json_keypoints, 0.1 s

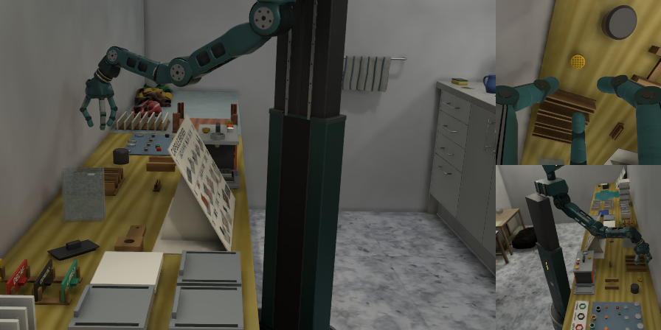R 258 -599 169, -1 0 -100, -55 84 0, 54, tips 0 -35 153, 30 17 153, -31 18 153. Base. Camera 1470 1143 620, -72 -63 -27, -66 75 3
{"arm": {"points": [258.6, -598.1, 289.4, 278.1, -629.4, 169.5, 237.9, -567.8, 169.4], "thumb": [0.0, -35.3, 152.7], "index": [30.0, 17.3, 152.6], "middle": [-30.7, 17.7, 152.6]}, "base": [0.0, 0.0, 0.000]}

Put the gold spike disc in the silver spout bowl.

{"arm": {"points": [258.6, -598.5, 269.1, 278.1, -629.7, 149.1, 238.0, -568.3, 149.1], "index": [30.1, 17.8, 152.7], "middle": [-31.0, 17.3, 152.6]}, "base": [-0.2, 0.0, 0.000]}
